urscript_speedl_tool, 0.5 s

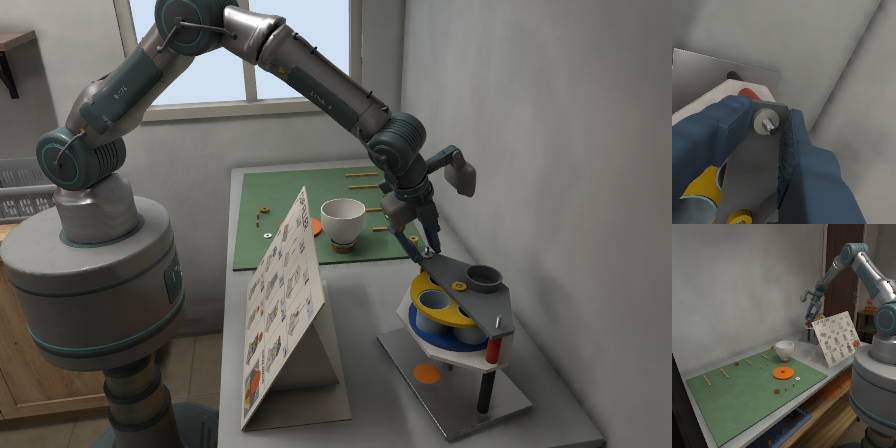R 177 509 819, 33 92 21, 87 -39 31, 26. Base. Camera 733, -1 49 87, 100 1 0

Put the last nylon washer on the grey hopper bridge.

speedl(in_tool([0.080, 0.044, -0.093, 0.04, 0.02, -0.10]), a=5)
rq_move(181)
set_base([0.000, 0.000, 0.000])
